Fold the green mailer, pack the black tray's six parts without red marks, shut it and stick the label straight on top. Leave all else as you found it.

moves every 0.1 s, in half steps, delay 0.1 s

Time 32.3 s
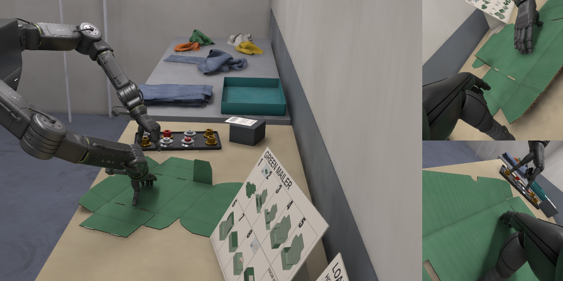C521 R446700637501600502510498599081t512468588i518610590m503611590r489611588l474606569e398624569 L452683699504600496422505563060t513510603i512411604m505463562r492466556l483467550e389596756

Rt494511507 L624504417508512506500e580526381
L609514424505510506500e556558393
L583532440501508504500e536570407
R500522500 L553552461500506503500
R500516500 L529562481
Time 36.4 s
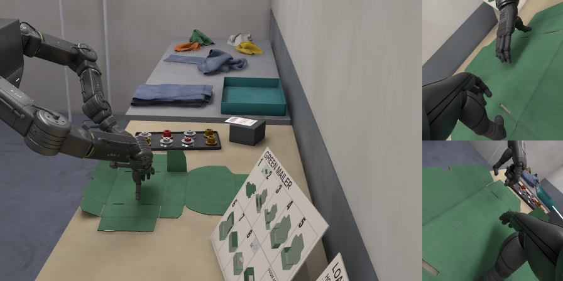C521 R448696637500600500503500600081t512469590i518610590m506610592r489611588l474606569e399622569 L423687680511599494409512539025t513487594i513435593m505464562r492466555l482467549e375620760

R515552493 L402506423490516479500t500501497i500499498m500499500r500500501l501500500e482554479
R503546497499506498500 L424536438489514481500
R499528498499502498500m499500500 L452568459490510482500m500500501r500500501l500500501
Rm498498502 L482572479493506488500
Rm498497503 L506554492
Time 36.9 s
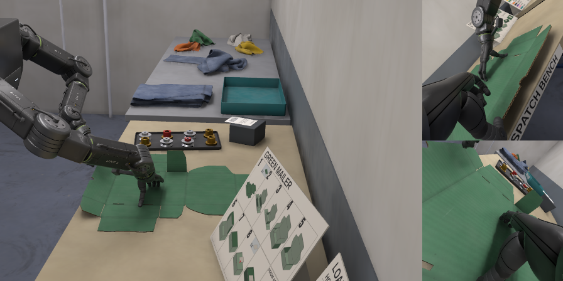C521 R452701636501600501513499599081t513468588i518611589m504613588r489611588l474606569e399625572 L408693667523596487416527547029t513489591i513433591m505463562r492466556l482467550e371631755

Ri499499501 L521530498498500501500
Ri499498501m498496504 L531514500504500507500
Rm497496505 L530500498510500518500
Rt499501501m497495505 L526490499513500525500
L523484499512500521500
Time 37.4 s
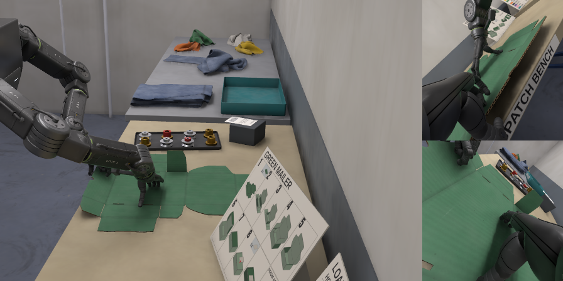C521 R452701636501600501513499599081t513468588i518611589m505613589r489611588l474606569e398625572 L411698667519597488415523548029t513489591i513432591m505463562r492466556l482467550e375631752

Rm497494505 L526480499509500514500e538470492
Rm496494506 L536468499e533468496
Ri499498502m496493506 L544458500e531464500
Rt500501502 L538464499
Rm498492506 L526478499t499499500
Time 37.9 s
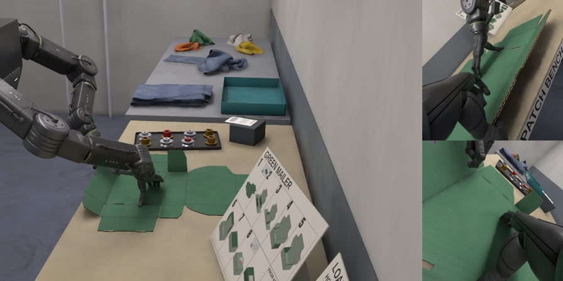C521 R452701636501600501513498599081t512468588i517610590m503613589r489611588l474606569e398625572 L417692667512599493414514548030t513490591i513432591m505463562r492466556l482467550e381625752

Rt500502502i501498501 Lt499498500
Rm498491506
Ri501499501
hold
Rm499490507 L521492500t498498499
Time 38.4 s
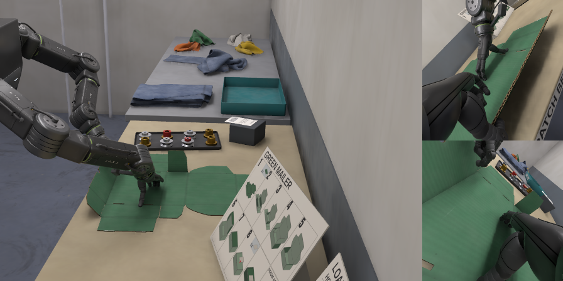C521 R452701636501600502513498599081t513468588i517610590m503613589r489611588l474606569e398625572 L418690667512599493414514549030t513490591i513432591m505463562r492466556l482467550e381624752

L548480501500502500500t498497499
Rt500502503i501499501m499489507 L572476502
L589482501
Rm500488507 L594500500t498497498e535478476
Rm501488507 L592520501
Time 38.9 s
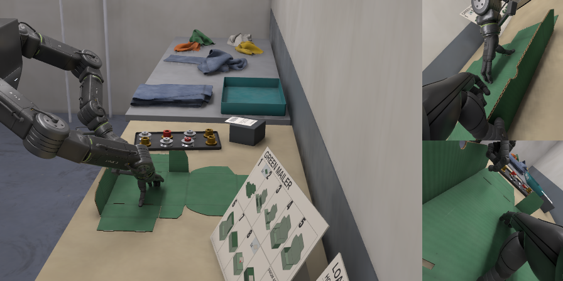C521 R452700636501600502513498599081t513468588i517610590m502613590r489611588l474606569e398625572 L429687667512599493414513549029t514490591i513432591m505463562r492466556l482467550e386620750

Rt500503503 L575528499
Rm501487507 L550520500
Ri501499500m501487507 L503504500
Rm502486507 L450484500
Rm503486507 L409484504t497499499e464508538
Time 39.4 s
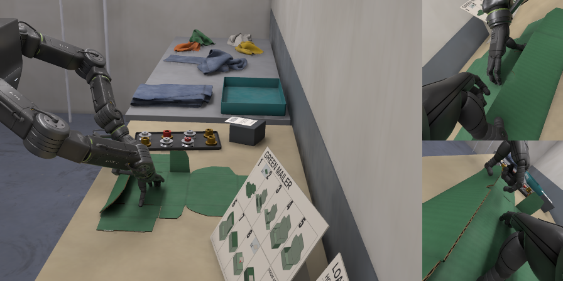C521 R452700636501600502514498599081t513468588i518610590m501612590r489611588l474606569e398625572 L438689667511599493414513549027t513488590i513432591m505463562r492466556l482467550e388620747

Ri501499500 L384500511499502498500e451518544
Rm503485508 L397512539497504497500t499501500e438510557
L432514578496508495500t501502500e425488576
Rt498504504i500500501 L466508615495512494500e416464589
Rm504484508 L486504635494514492500t502502500e409448590
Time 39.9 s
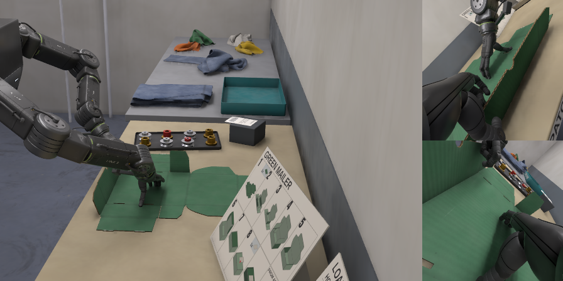C521 R452700636501600502514498599081t514468588i518609589m502612590r489611588l474606569e398625572 L420690675514599492416516551027t511488590i513432591m505463562r492466556l482467550e375619760

L501500619495512494500t501501500
L516496581496510495500
Rm504483508 L538488536500512500500
L560476499501520502500
Rm504483509 L571468469503528503500
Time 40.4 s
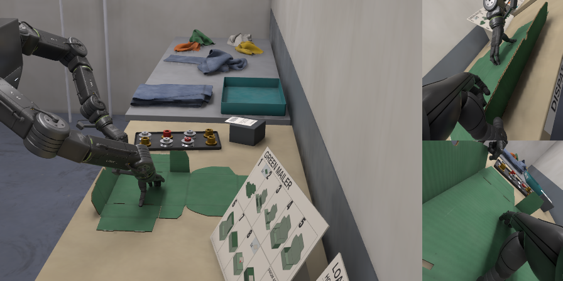C521 R452700636501600502514498599081t513468588i518610590m502612590r489611588l474606569e398625572 L422689693516598488421520558028t512489590i513432591m505463562r492466556l482467550e369611768

Ri499500500m505482509 L570464444503534503500
Rt498505504 L556468424504536505500
L538476408505536503500t501500500
Rm505481509 L512488399505536503500
L485502395505536503500
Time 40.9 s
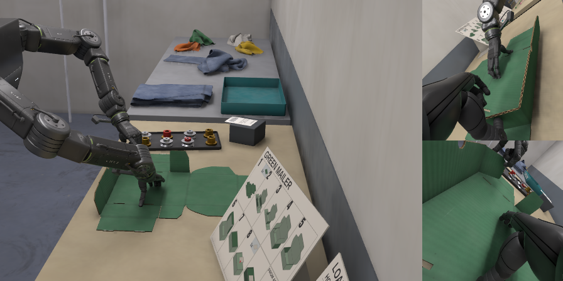C521 R452700636501600502514498599081t513468588i518610590m503612590r489611588l474606569e398625572 L434683680511598486437517576029t513490591i513432591m505463562r492466556l482467550e388601757

Rt497505505 L461516404505534503500e557494434
L440528420504532502500e540508445
Ri499500500m505480509 L441528442503524503500e523516462
L459520467501516502500
L497504497500502500500
